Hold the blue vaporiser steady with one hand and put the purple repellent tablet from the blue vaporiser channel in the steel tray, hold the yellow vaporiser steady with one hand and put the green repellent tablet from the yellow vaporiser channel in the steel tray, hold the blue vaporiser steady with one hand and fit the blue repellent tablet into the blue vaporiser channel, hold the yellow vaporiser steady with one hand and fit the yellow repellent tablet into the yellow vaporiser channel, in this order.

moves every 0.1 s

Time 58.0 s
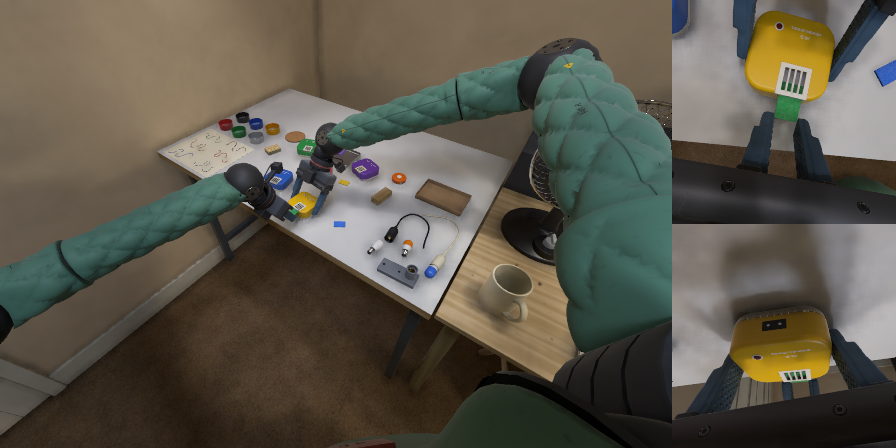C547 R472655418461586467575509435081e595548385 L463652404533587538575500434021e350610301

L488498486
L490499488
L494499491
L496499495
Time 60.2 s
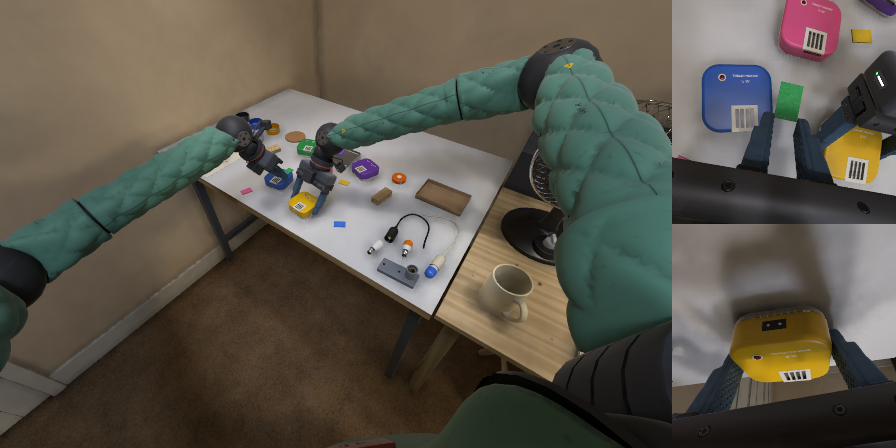C547 R472655418461586467575509435081e595548385 L457640440539585535575493434021e363601317

L525498546500500497500e549495535
L525498545500499497500
L527498544500499498500
L531499540500499498500
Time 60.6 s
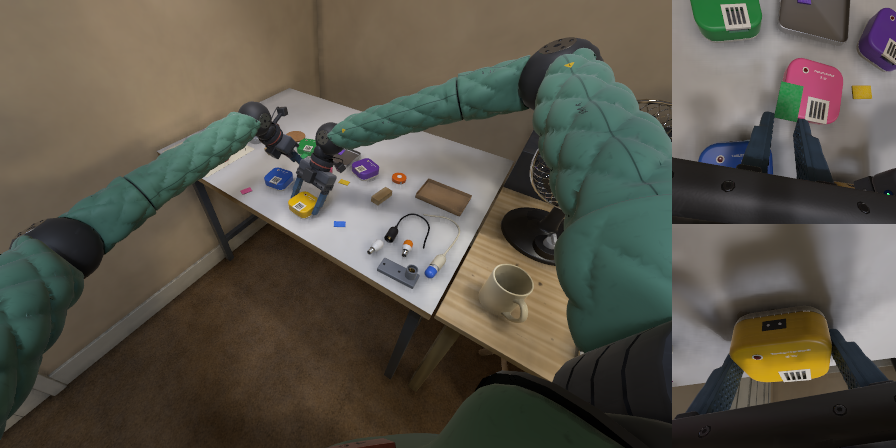C547 R472654418461586467575509435081e595547385 L467640460543584534575489435021e382598330

L537500535500500498500
L541502530500500497500
L543503526500499498500e567491523
L545503523500499498500e571488522
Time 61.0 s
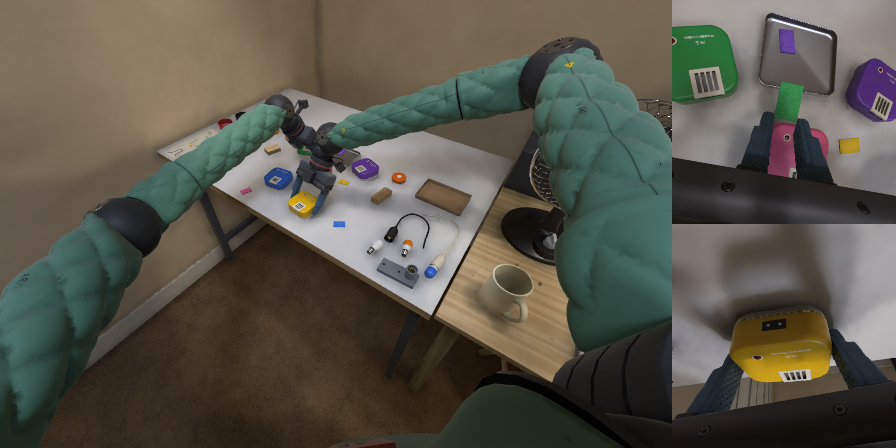C547 R472654417461586467575509435081e594547385 L481642472546583533574485434021e405595340

L543502520500500498500
L537503516500500498500
L525501510
L516499505
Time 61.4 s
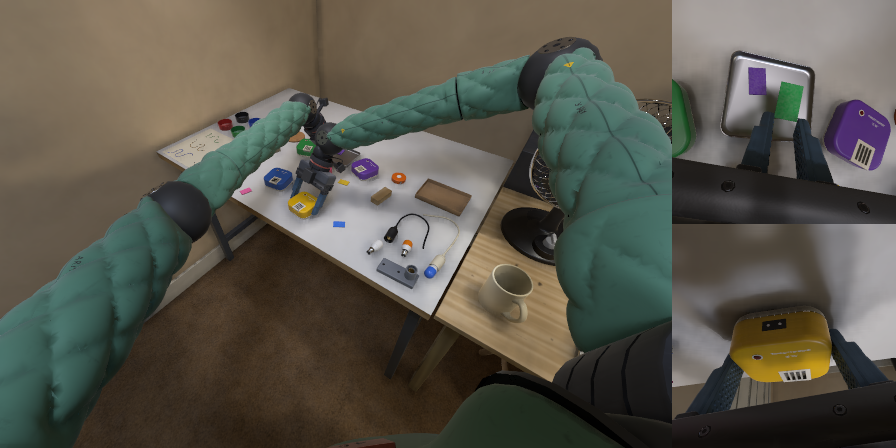C547 R472655417461586467575509435081e594547385 L499644482548582532574483435021e426591345

L505498501500499500500
R499499498
hold
L500497497
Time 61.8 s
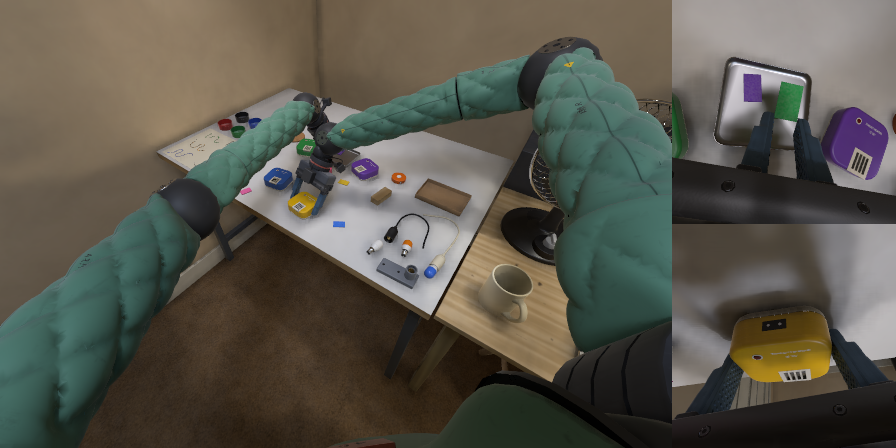C547 R472655417461586467575509435081e594547385 L501644483548582533574482435021e429591345

hold
L500500498
R500499499 L499504498
L499508497
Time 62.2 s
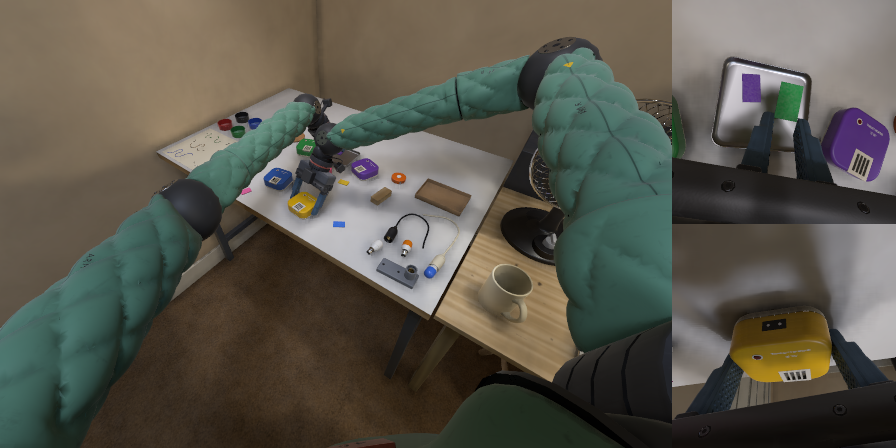C547 R472655417461586467575509435081e594547385 L501645483548582533574482435021e430591345

L499511497
L499512497
L499511497
L500508497
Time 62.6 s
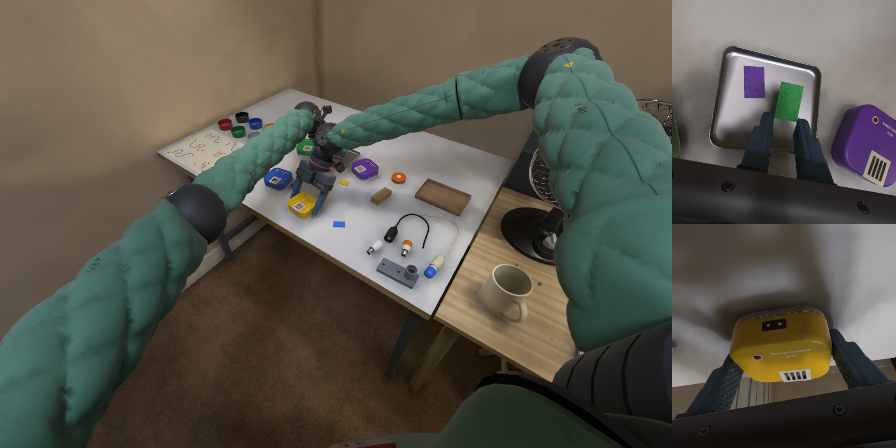C547 R472655417461586467575509435081e594547385 L501651483548582533574482435021e432594345

R499499499 L500504497500500500510
hold
hold
hold
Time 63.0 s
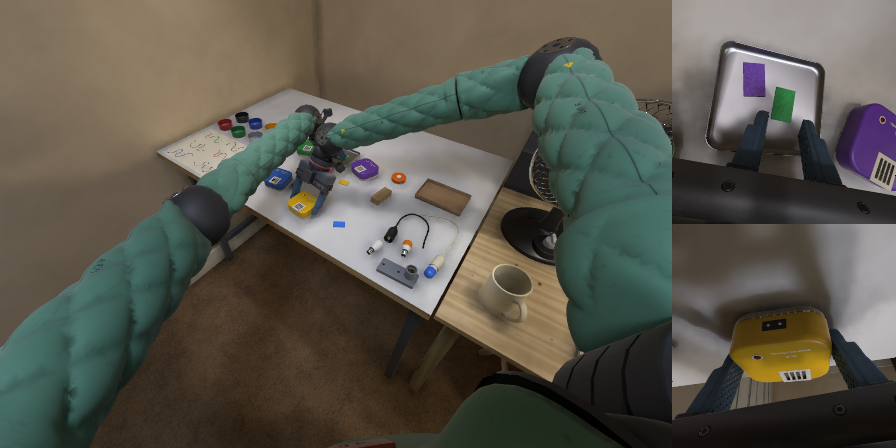C547 R472655417461586467575509435081e594547385 L501653483548582532574482435031e433594344

hold
hold
R500499499500500499521 L499493497
L498489497
L496482497501500500500
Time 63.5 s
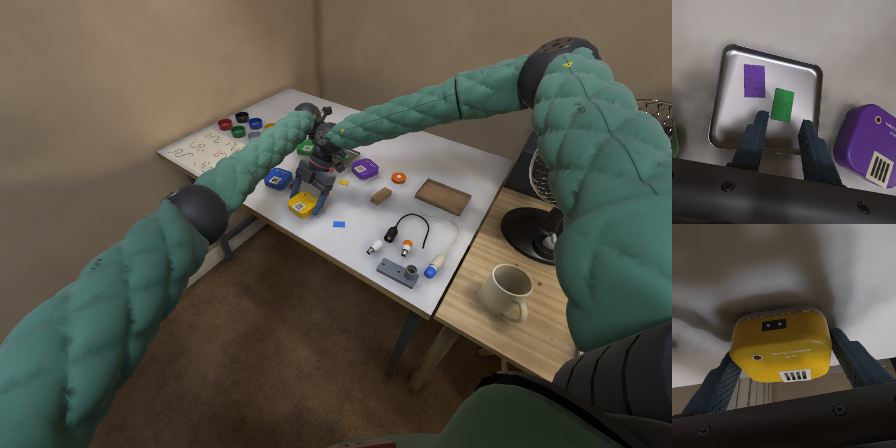C547 R472655417461586467575509435097e593547385 L501651483548582532574482435031e432594344

R499498499 L492477497501501500527
L482477496e496489503
L471480495500501501500e488489501
R500495499 L459486494500502502500
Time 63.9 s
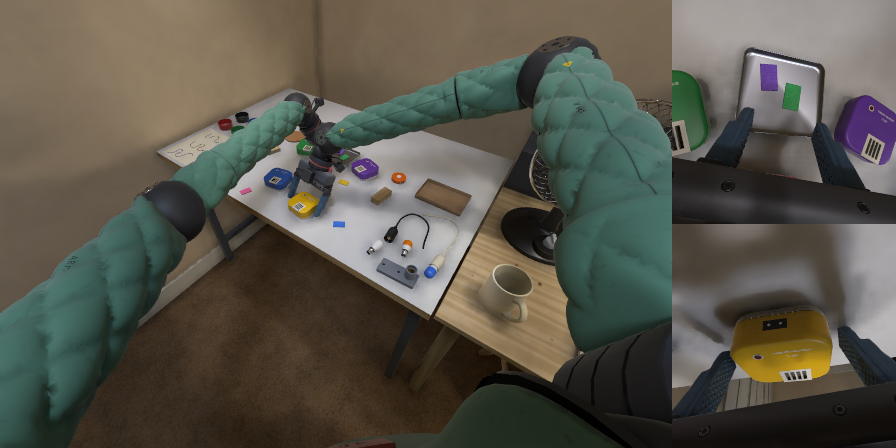C547 R472655417462586467575508435102e593547385 L494644482547582532574483434058e423591344

R501491500 L451490492500503502500
R503484502 L446495491500503502500
R504478504500500500503 L446495491501504501500
R508476508 L451495488501504502500e478501496
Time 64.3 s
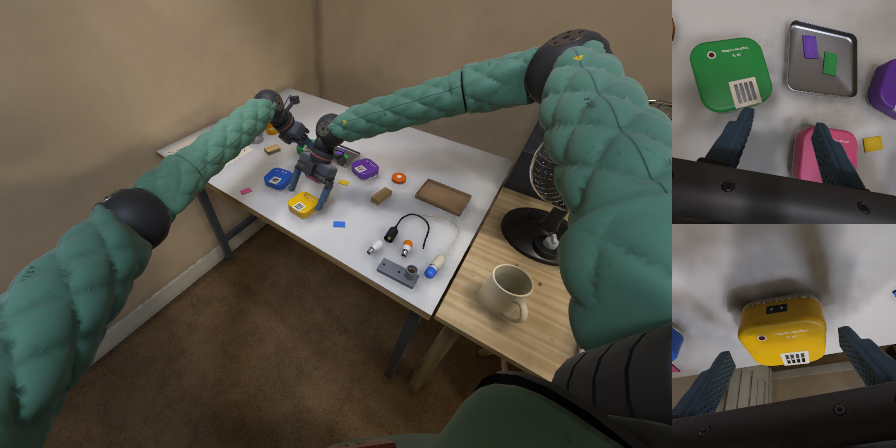C547 R473649418462586467575508435103e596544384 L473642479547583531571486431058e407593341

R513478514501500500500 L455495483501505503500e475499494
R520483523501499499500 L466495474501508505500e473501492
R523490530502499498500 L478498466500511506500
R518496535502497497500e486506505 L487499457500513508500
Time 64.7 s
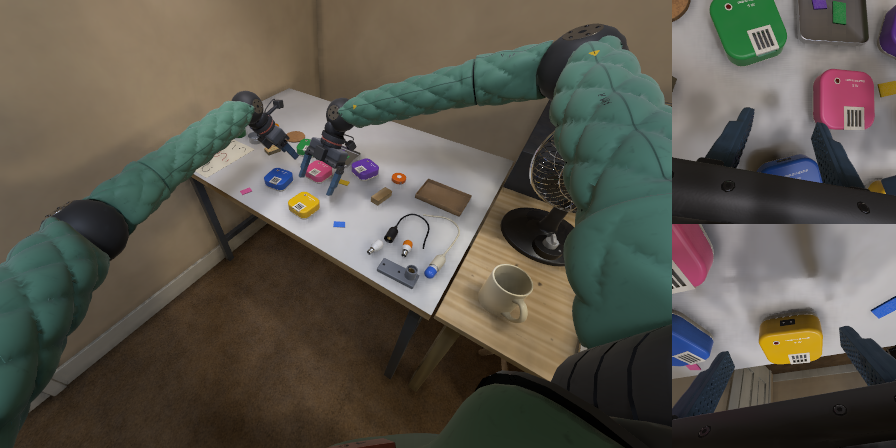C547 R482643430463588468576509436105e600542383 L458641467543586526562492422058e390594335

R507497538503496496500 L494498452501515508500
R492498538505494494500 L496499449501516508500
R480499537506493493500 L496499449500516507500
R469499531506493493500 L497499450499516507500e480500488
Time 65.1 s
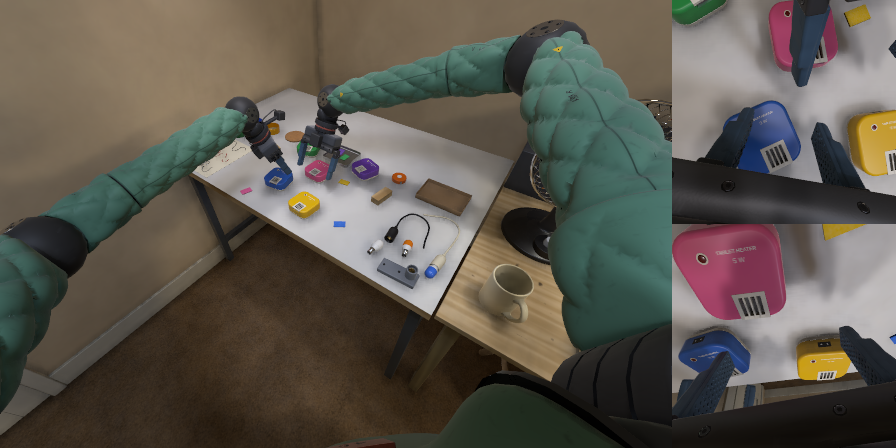C547 R479642445472591470581506442105e587542387 L456641449539590519546499411058e374596326

R463500525506493493500 L499499450499516507500e482499489
R457500514506493493500 L506499452499515506500e488500493
R454502504505494494500 L515502455499514505500
R455502497504496495500 L526503460499513505500
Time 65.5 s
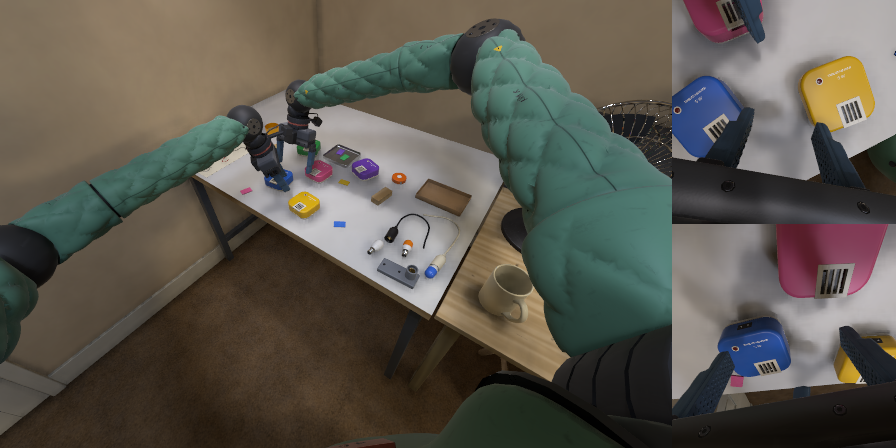C547 R460643452484596475588502452105e564542391 L460642427533594510524503403058e366595321

R462502495503497496500 L536505465498511504500
R472501495 L543506467498510503500
R482501496501498499500 L545506468499510503500e520507510
R492499498 L546506468499509503500e521505511
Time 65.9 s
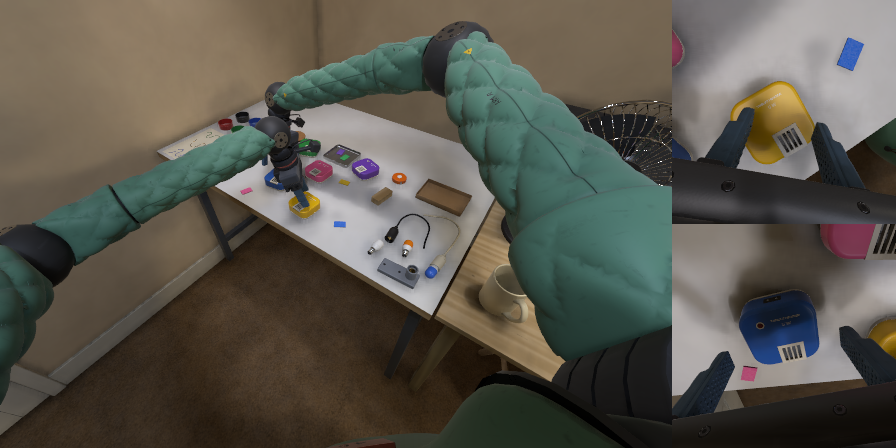C547 R450645451488596476589500455105e552543391 L478645414529596504509502400058e370597323

L546505469499509503500e523505512
L540505472499508502500e522507510
R499499498 L535504476499507501500e521507509
L523503482499505501500
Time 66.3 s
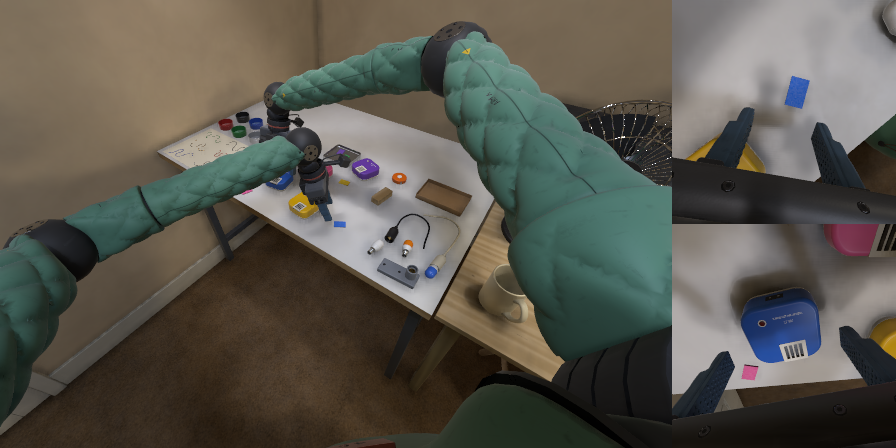C547 R450644451488596477589500455105e551543391 L492647404527596500499501400058e378599327

L514501488500503501500
R499498499 L506499495500502500500
hold
hold
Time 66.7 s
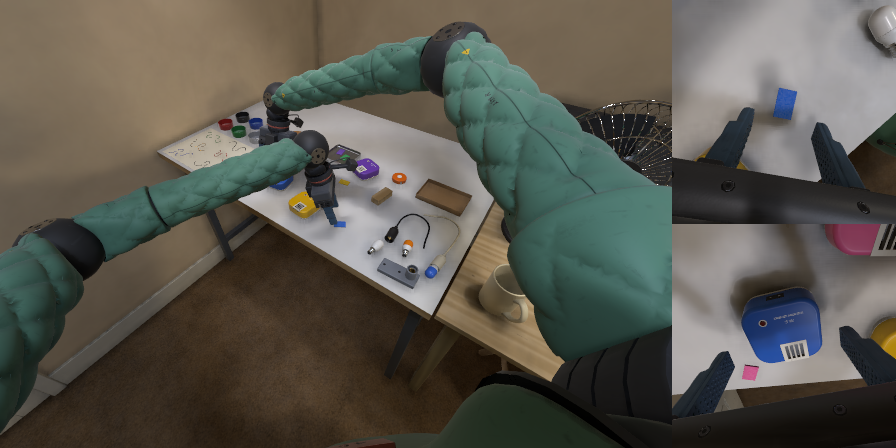C547 R449645451488596477589500454105e550543391 L496648402526597499496500400058e380599328

hold
R500499498501500500491 L500501498500500500482
R501501498 L501504498500499500475
R501505498 L502509499
R500510498 L503513499
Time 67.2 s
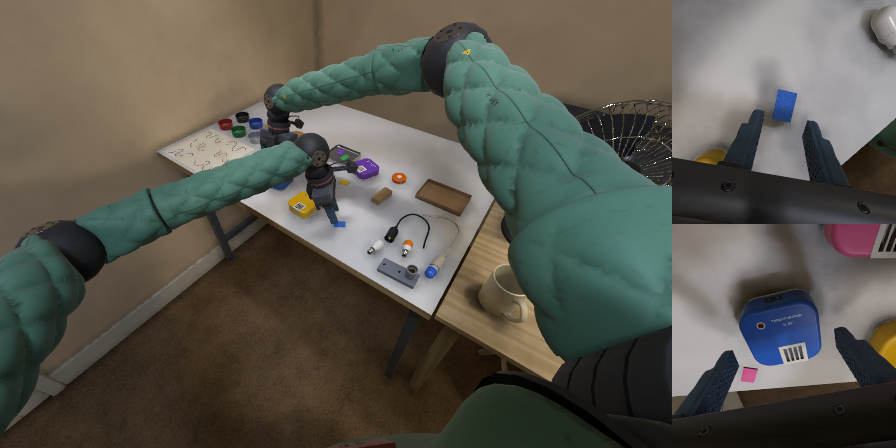C547 R450645451488597477589501454096e551544391 L497649402526597499496500400039e380600328

R499513498 L503514499
R499515497 L503513499
R499515496e484517501 L502510499
R498512496 L501506498
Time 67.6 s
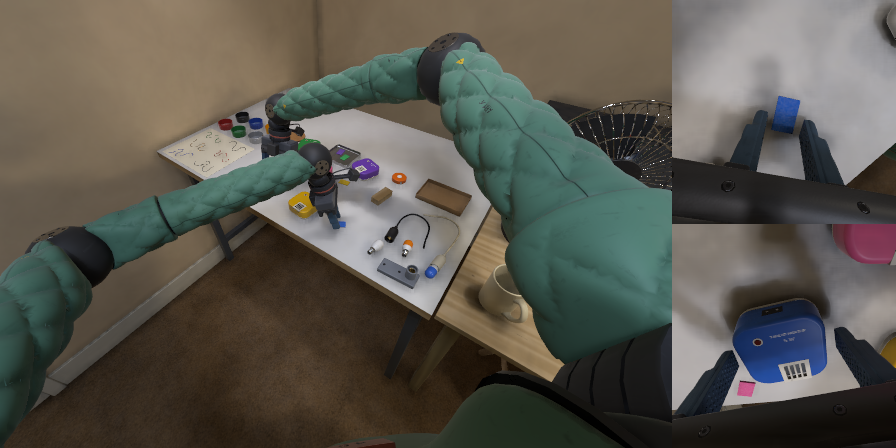C547 R450652450488597477589500454096e549547391 L498656402526597499496500400033e382603327

R498507497 L499503498
R500504498
hold
R500499499 L500500499
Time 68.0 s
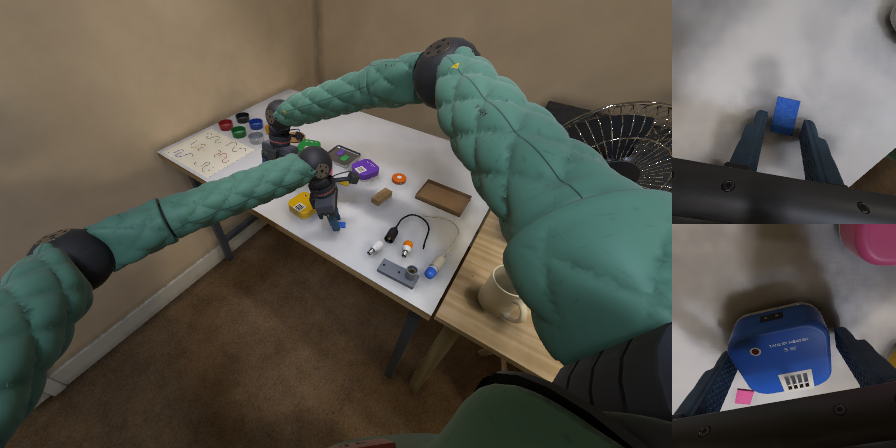C547 R449656449488597477589500454096e548549391 L498658402526597499496500400033e382604327

R500499499500500499476 L500500499500500500482
hold
hold
R500498499
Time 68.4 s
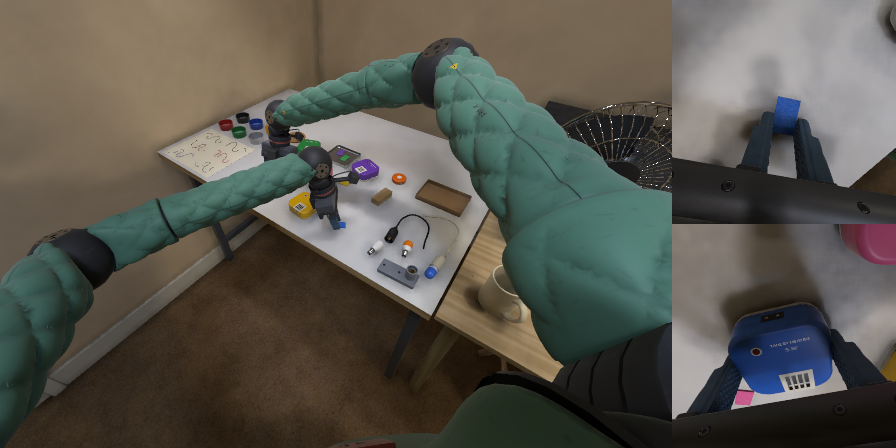C547 R449656450489597477589500455080e548549392 L498658402526597499496500400021e382604328

hold
L500500499501500500493
hold
R500498499500500500490 L499500499500500500504
